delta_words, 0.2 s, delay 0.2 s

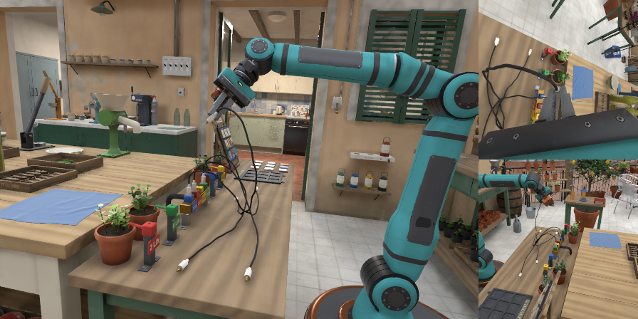R -65 39 789, -52 76 -39, -77 -62 -18, 10. Camera 382, 1 20 98, 100 -6 0

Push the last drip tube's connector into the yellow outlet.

R left 17 down 55 away 92 tipnear 17 cw 34 tipright 9 close 10
